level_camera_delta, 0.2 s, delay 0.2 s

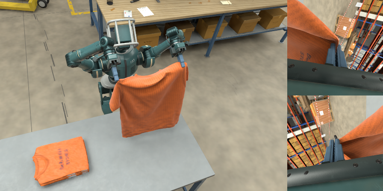R -66 874 844, 31 51 -81, -17 86 48, 2. L 307 874 984, 31 50 -81, 18 -87 -47, 3. Base. Camera 2407, 7 76 64, 100 -9 0

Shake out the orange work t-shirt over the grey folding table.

R491448507500500500499 L502449511500500500498 B500500500
